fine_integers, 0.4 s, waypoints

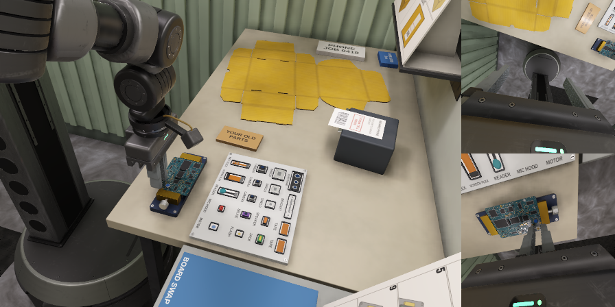R 416 -258 44, 0 0 -100, -9 -100 0, 13. L 362 137 308, 0 0 -100, 0 -100 0, 110. Base. Camera 637 -710 530, -14 75 -65, 98 21 4
41566,-25762,4421,-31370,1344,10,1294,36204,13662,30844,-31414,-17,6,11000,0,0,0

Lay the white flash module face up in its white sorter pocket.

41600,-25758,3848,-31370,1330,-14,1294,36223,13639,30843,-31414,-17,3,11000,4,-1,6
